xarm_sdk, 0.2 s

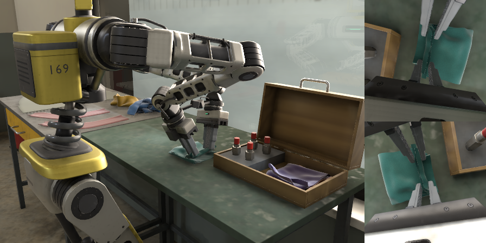R 341 -75 794, 44 -12 -89, 3 -99 15, 18. L 421 -69 793, -29 -16 -94, -3 99 -16, 18. Base. Camera -343 -896 1207, 59 76 -28, 78 -62 -1
right.set_servo_cartesian([341.3, -75.3, 794.4, 170.5, -25.4, 5.6])
right.set_gripper_position(141)
left.set_servo_cartesian([421.0, -69.1, 792.8, -170.2, -17.0, 178.7])
left.set_gripper_position(136)
base.move(0.0, 0.0, 0.0)

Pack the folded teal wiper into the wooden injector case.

right.set_servo_cartesian([342.0, -84.2, 796.4, 170.5, -25.5, 5.6])
left.set_servo_cartesian([421.8, -79.1, 793.8, -170.2, -16.9, 178.7])
base.move(-0.1, 0.0, 0.0)
